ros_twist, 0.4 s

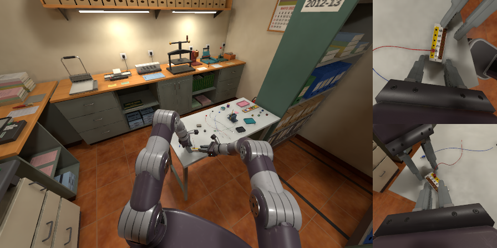R 559 121 845, 16 82 -55, 98 -19 0, 19. L 552 199 823, 11 -32 -94, -95 -32 0, 45. Base. Camera 23 30 1549, 70 26 -66, 35 -94 0

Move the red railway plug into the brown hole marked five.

right_twist: {linear: {x: 0.007, y: 0.041, z: -0.010}, angular: {x: 0.03, y: -0.01, z: 0.01}}
right_gripper: {position: 0.019}
left_twist: {linear: {x: 0.006, y: -0.018, z: -0.015}, angular: {x: 0.02, y: 0.02, z: 0.00}}
left_gripper: {position: 0.034}
cmd_vel: {linear: {x: 0.000, y: 0.000}, angular: {z: 0.000}}
